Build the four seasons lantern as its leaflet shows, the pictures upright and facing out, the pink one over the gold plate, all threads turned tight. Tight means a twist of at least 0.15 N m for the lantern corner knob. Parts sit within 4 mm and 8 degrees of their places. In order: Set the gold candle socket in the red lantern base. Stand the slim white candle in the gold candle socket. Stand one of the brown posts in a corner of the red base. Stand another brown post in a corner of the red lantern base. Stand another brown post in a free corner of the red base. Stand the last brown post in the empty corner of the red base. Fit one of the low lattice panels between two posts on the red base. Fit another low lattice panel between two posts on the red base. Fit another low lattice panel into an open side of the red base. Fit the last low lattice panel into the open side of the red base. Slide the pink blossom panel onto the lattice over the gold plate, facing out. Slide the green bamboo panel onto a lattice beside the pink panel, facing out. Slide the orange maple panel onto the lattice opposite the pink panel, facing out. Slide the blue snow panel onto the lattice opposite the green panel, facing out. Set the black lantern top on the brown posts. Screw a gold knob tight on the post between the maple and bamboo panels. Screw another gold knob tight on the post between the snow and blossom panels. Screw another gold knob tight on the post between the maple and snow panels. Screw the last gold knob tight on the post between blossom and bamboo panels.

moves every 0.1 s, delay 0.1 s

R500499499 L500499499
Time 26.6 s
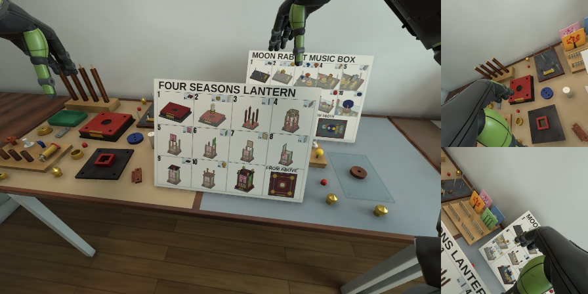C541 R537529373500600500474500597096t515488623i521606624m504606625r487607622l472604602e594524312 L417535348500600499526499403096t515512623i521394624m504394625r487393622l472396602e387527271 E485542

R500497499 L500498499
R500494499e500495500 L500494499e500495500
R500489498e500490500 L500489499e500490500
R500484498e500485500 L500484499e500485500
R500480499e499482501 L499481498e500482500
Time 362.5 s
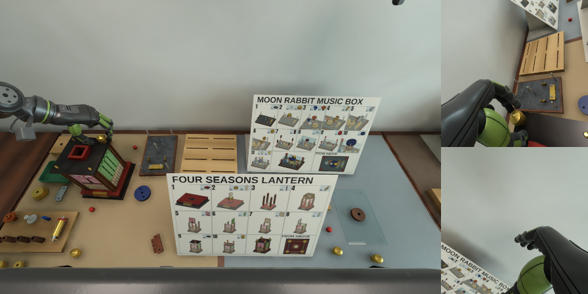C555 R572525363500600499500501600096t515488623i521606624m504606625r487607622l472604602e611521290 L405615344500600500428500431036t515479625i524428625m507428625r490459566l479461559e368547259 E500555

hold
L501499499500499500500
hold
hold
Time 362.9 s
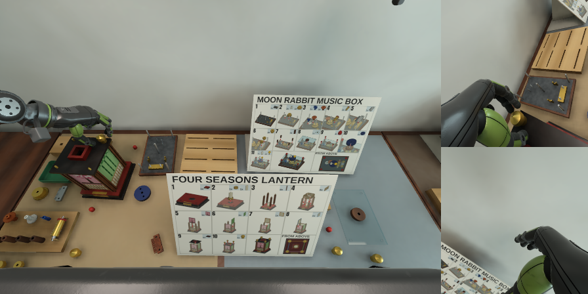C555 R572525363500600499500501600096t515488623i521606624m504606625r487607622l472604602e611521290 L405615344500600501436501423036t515479625i524428625m507428625r490459566l479461559e367547257 E500555

hold
hold
L501498499
L501498499
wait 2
L501499499500487500500
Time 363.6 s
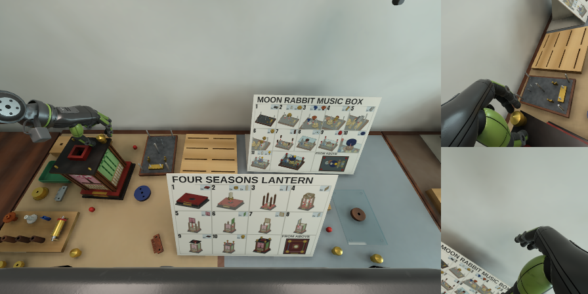C555 R572525363500600499500501600096t515488623i521606624m504606625r487607622l472604602e611521290 L405615344500600501436501423036t515479625i524428625m507428625r490459566l479461559e367547257 E500555

L501499498500474500500
L501498498500468500500
L501498498500467500500
L501499499500467500500
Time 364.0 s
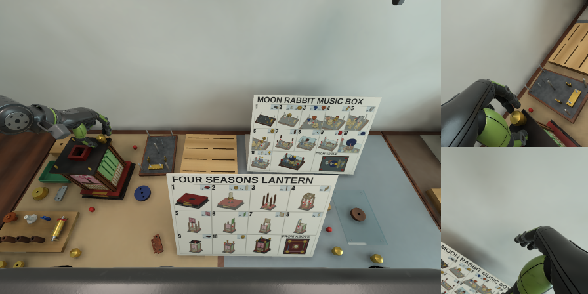C555 R572525362500600499500501600096t515488623i521606624m504606625r487607622l472604602e611521290 L405615344499600500473500404036t515479625i524428625m507428625r490459566l479461559e367547254 E500555

L501499500500466499500
L501499501501462499500
L500499500501457500500
L500498500500453500500
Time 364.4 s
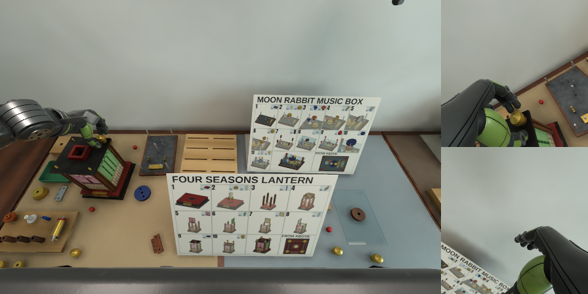C555 R572525363500600499500501600096t515488623i521606624m504606625r487607622l472604602e611521290 L405615344499600500528501404036t515479625i524428625m507428625r490459566l479461559e368548260 E500555

Re499500501 L501498500500450500500e514498543
L501499500500449500500
L500499499500448500500e522498548
L501499498500448500500e525498546
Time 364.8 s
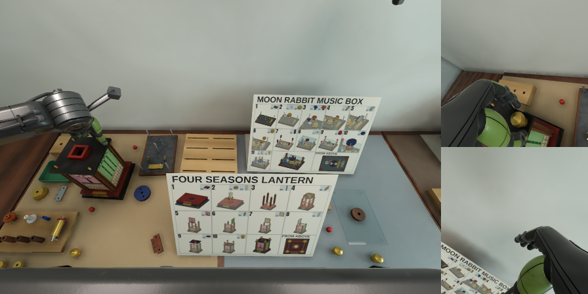C555 R572525363500600499500501600096t515488623i521606624m504606625r487607622l472604602e611521290 L405614344499600501581501441036t515479625i524428625m507428625r490459566l479461559e372547273 E500555

L500498499499448500500
L500499499499448499500e525503536
L501500498499448499500
L501499498499448500500t500496500i500501500m500502500e524497528
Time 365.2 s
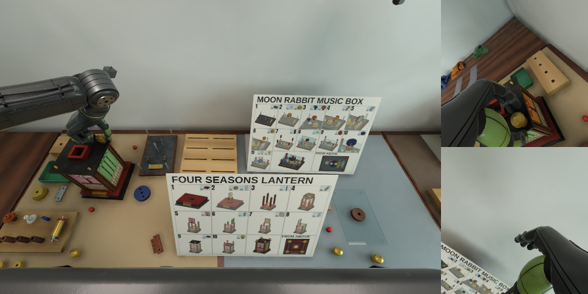C555 R572525362500600499500501600096t515488623i521606624m504606625r487607622l472604602e611521290 L405614344499600500598501522036t515479625i524428625m507428625r490459566l479461559e385548292 E500555

L500499498499448500500t501492498i500503499m500504499r500500498l500500499e524483524
L499498500500461500500t500497500i500501500m500501500r500501500l501500500e519482518
L500498500501480500500t500502500i500501500
Lr500500501l500500501
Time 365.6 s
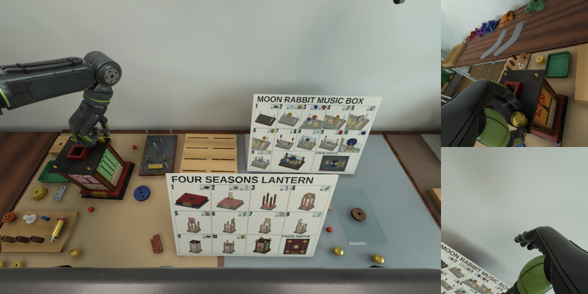C555 R572525362500600499500501600096t515488623i521606624m504606625r487607622l472604602e611521289 L405614344499600499571501570030t515475624i524429625m507430625r490460566l479461559e391543299 E500555

Lt500502500
hold
hold
hold
L499500500
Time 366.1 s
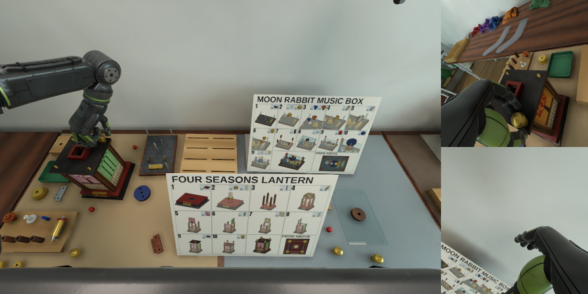C555 R572525362500600499500501600096t515488623i521606624m504606625r487607622l472604602e611521290 L405614344499600499571501570032t515477624i524430625m507429625r490460566l478461560e392543299 E500555

hold
hold
hold
Lt500495500i500504500m500505500
L500499499500501499500
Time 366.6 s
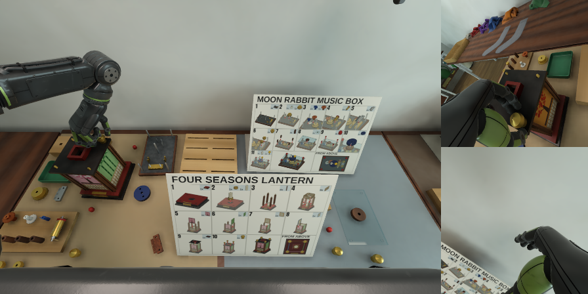C555 R572525362500600499500501600096t515488623i521606624m504606625r487607622l472604602e611521289 L405614344499600499571501570030t515476624i524431625m507430625r490460566l478461560e392543299 E500555

Li500504500m500505500
L500499498500501500500t500496500i500504500m500505500
Lt500496500i500504500m500505500
L500499499500501500500t500501500i500504500m500503500
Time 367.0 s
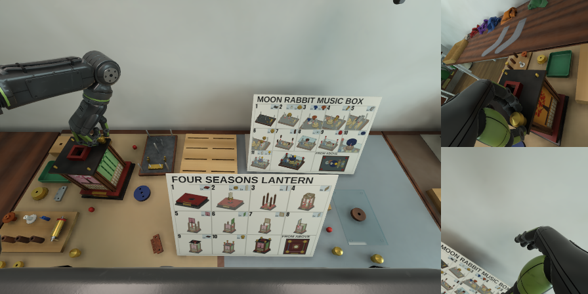C555 R572525362500600499500501600096t515488623i521606624m504606625r487607622l472604602e611521289 L405614344500600499572501569021t515472625i524436625m507436626r490460566l478461560e391543299 E500555

Li500504500m500500499
L500499499500504500500t500497499i499500500m500502499
L500499499500522500500t500491498i499500499m500503499r500500499l501500499
L500499499500540500500t501487498i499502499m499505499r500500497l501500497e490492490
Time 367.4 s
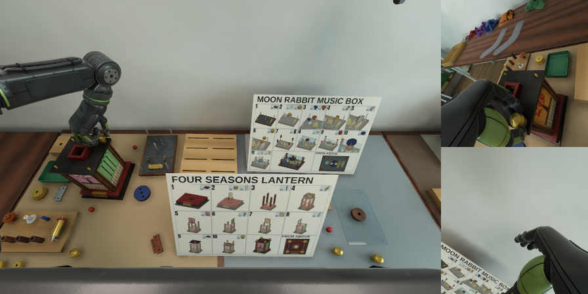C555 R572525362500600499500501600096t515488623i521606624m504606625r487607622l472604602e611521289 L405614344500600499581500558020t515472624i523437625m507437625r490460566l479461560e390543298 E500555

L500499498500549501500t500489498i500504499
L500499498500552501500i500505499m500506498r500500497l501500497
L500499498500551500500t499489497i499506498m500507497r500500497e479493474
L499499499500551500500r500500497l500500498
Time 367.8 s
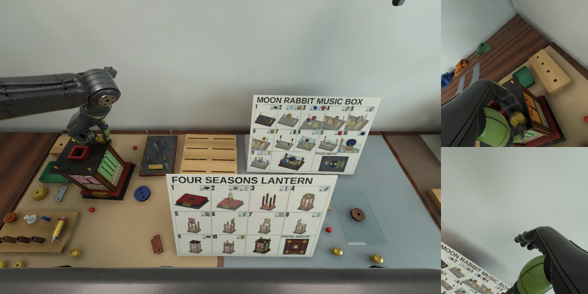C555 R572525362500600499500501600096t515488623i521606624m504606625r487607622l472604602e611521289 L405615344499600499599501488018t516470625i524437625m506437626r490460562l479461556e382539289 E500555

L499499499500551500500r500500497l500500498
L500499499501551500500r500500497l500500498
L500499499501551500500
L499499498500550501500i500505499r500499498l500499498
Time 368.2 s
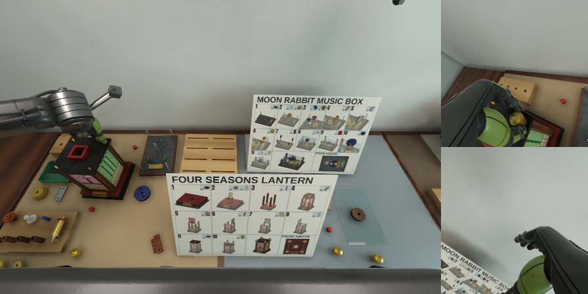C555 R572525362500600499500501600096t515488623i521606624m504606625r487607622l472604602e611521290 L405615344499600500571500430018t516470624i523437625m506437625r490460559l479461554e374540276 E500555

L499499499500549500500
L499499499500545500500
L499499499501541500500t498489497m500506498r500499499l500499499
L499499500501536499500
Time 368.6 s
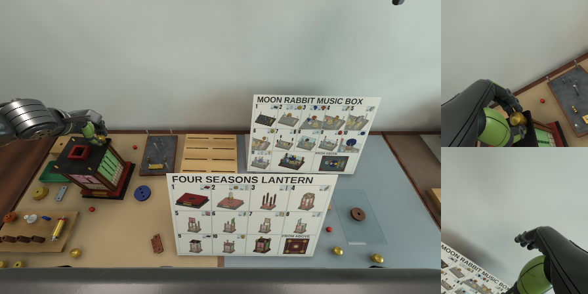C555 R572525363500600499500501600096t515488623i521606624m504606625r487607622l472604602e611521290 L405615344499600500502500400018t516470624i524437625m506437625r490459558l478459552e367545257 E500555

L499499500500533499500
L499499500500531500500r500499499l500499499
L499499499500531500500
L499499499500531500500
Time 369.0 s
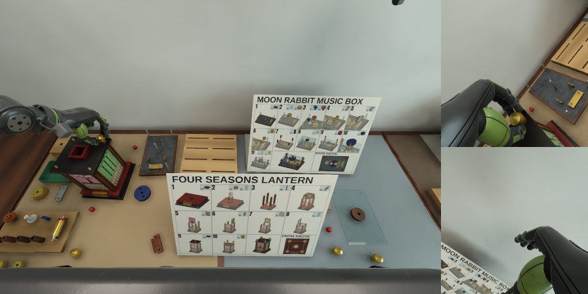C555 R572525363500600499500501600096t515488623i521606624m504606625r487607622l472604602e611521290 L405615344500600500456500410018t515470624i524437625m506437626r490458556l478458551e367545256 E500555

L500499499500533501500r499499499e502504513
L500499499500536501500
Re499501501 L501499499500539500500e506510523
L501499499500543500500
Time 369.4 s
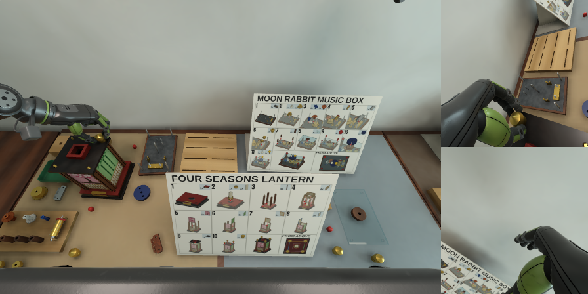C555 R572524363500600499500501600096t515488623i521606624m504606625r487607622l472604602e610521290 L405614344500600500417500444018t515470624i524437625m506437626r490457556l478458551e369547263 E500555

L501500499500548500500
L500499499500551500500
L501499499500552500500
L501499499500552501500e527502545
